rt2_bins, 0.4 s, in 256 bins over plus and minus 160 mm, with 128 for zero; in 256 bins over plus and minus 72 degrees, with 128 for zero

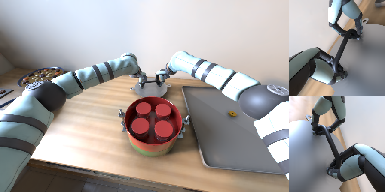R 715 -48 46, -1 0 -100, 76 65 -1, 4, tips 13 29 104, 18 46 105, 3 45 105. L 696 58 46, 0 0 -100, -94 34 1, 4, tips 13 -30 104, 18 -47 106, 3 -46 105. Base. Head 4 29. Camera 222 6 413, 72 6 -69, 7 -100 -2

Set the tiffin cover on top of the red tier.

0 118 127 188 128 127 122 255 128 133 126 128 125 126 129 126 127 122 128 187 128 128 124 255 129 123 126 128 131 126 129 130 127 128 128 128 128 128
